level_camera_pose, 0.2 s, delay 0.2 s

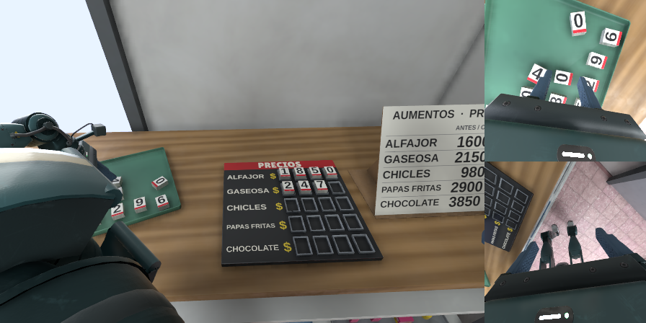R 335 238 113, 0 100 0, 76 0 -64, 110. L -353 452 445, 34 92 17, 44 1 -90, 50. Base. Head 40 40. Camera 511, 0 64 77, 100 0 0
R584559278500600500576500436110 L412613361534592517544501410050 B500500500 E500500

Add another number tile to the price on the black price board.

L412619361
